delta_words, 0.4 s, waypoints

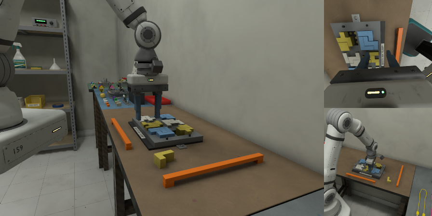R -39 148 550, 1 100 0, -91 1 -42, 49. Camera 221, 0 22 98, 100 -2 0

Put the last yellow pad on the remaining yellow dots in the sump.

R right 45 down 11 near 143 tipnear 1 ccw 5 open 10
